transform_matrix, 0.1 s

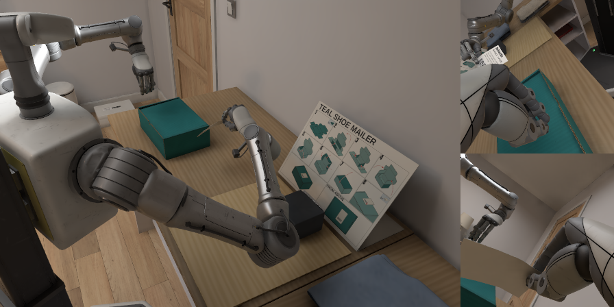R 650 -28 198, 32 80 -51, 19 48 86, 0, tips 18 45 133, 18 57 135, 7 48 68, -11 47 60. L 628 383 200, -1 0 -100, 36 93 -1, 0, tips 18 -45 134, 25 -56 135, 6 -54 135, -11 -55 131. Base. Camera -235 -761 857, 64 51 -57, 62 -78 0
right matrix: -0.929 0.191 0.316 0.650 0.369 0.477 0.798 -0.028 0.002 0.858 -0.514 0.198; gripper: 0.000; thumb: 0.018 0.045 0.133; index: 0.018 0.057 0.135; middle: 0.007 0.048 0.068; ring: -0.011 0.047 0.060
left matrix: -0.934 0.358 -0.006 0.628 0.358 0.934 -0.005 0.383 0.004 -0.006 -1.000 0.200; gripper: 0.000; thumb: 0.018 -0.045 0.134; index: 0.025 -0.056 0.135; middle: 0.006 -0.054 0.135; ring: -0.011 -0.055 0.131
base: 0.000 0.000 0.000

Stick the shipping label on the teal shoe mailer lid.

right matrix: -0.928 0.193 0.320 0.659 0.373 0.471 0.799 0.026 0.004 0.861 -0.509 0.196; thumb: 0.018 0.053 0.131; index: 0.020 0.046 0.131; ring: -0.011 0.046 0.060
left matrix: -0.934 0.358 -0.005 0.634 0.358 0.934 -0.003 0.379 0.004 -0.005 -1.000 0.195; gripper: 0.001; thumb: 0.019 -0.048 0.133; index: 0.025 -0.053 0.134; middle: 0.006 -0.053 0.135
